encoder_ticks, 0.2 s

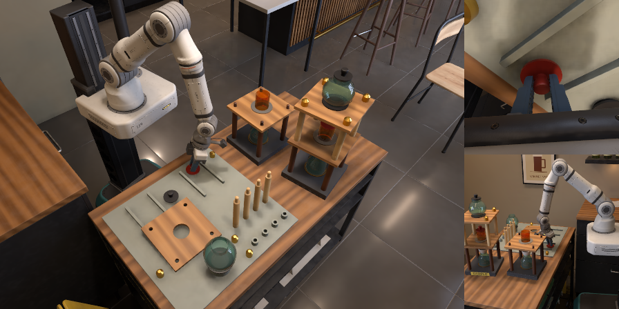R joints -5 43 125 -28 27 -19, 433 -16 36, -19 -23 -95, 76 -65 1, 20. Torso joints 545. Camera 1094 -644 1082, -40 55 -73, 79 61 2
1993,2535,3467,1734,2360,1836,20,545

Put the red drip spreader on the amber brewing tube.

1993,2528,3468,1738,2364,1831,0,545
